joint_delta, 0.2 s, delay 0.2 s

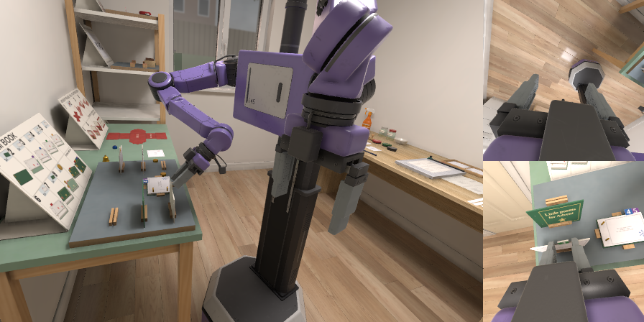R joints 75 29 62 128 -114 -124 172, 386 -101 897, 65 -22 -73, -31 -95 0, 33. L joints 157 -5 -32 112 37 -61 -25, 426 418 1112, 0 0 -100, 0 -100 0, 94. Torso joints 832. Base. Camera 704 587 1294, -60 -70 -38, -78 62 10

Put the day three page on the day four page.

R495498484478467535484500 B500500500
